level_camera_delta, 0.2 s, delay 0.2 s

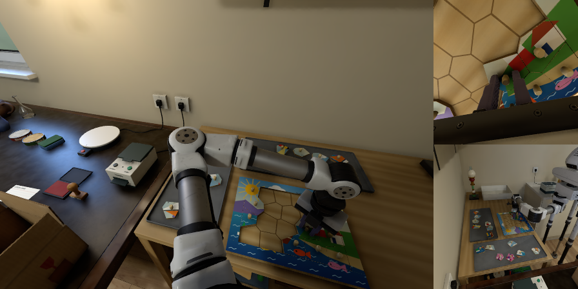R 280 530 255, 0 100 0, 67 0 -74, 23. Base. Camera 560, 0 62 78, 100 0 0

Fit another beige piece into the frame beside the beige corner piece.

R500489500500500500504 B500500500
